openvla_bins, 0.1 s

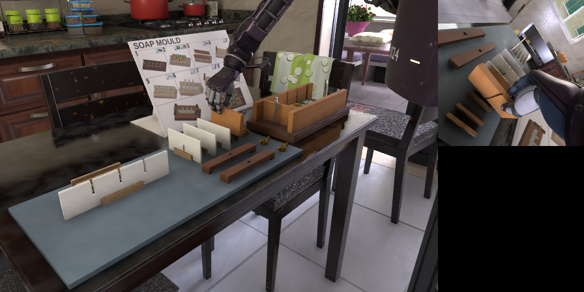R 5 -105 968, -10 86 50, -68 31 -67, 8, tips 13 26 105, 18 47 106, 3 46 105, -11 43 103, -23 42 92. Base. Camera 1166, -1 -91 -42

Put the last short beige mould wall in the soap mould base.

130 123 127 128 140 134 0 128 128 128 128 128 128 128 128 128 128 128 128 128 128 128 128 128 128
